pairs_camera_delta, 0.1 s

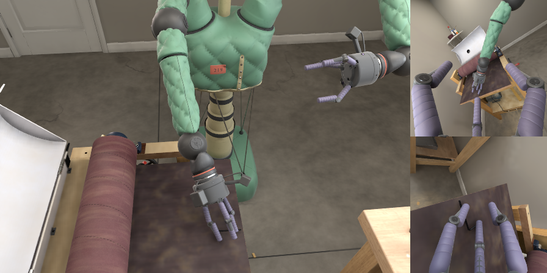R 61 248 797, 38 92 -4, 29 -16 -94, 44. L 274 -147 777, -98 19 -8, -17 -59 79, 102. Camera 1674, 0 -68 -73

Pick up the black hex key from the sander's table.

R: position x=-3 y=-29 z=+35 rotation rx=+5.3 ry=-6.0 rz=-1.4 grip=+1 | L: position x=+0 y=+0 z=+0 rotation rx=-0.1 ry=+0.0 rz=-0.1
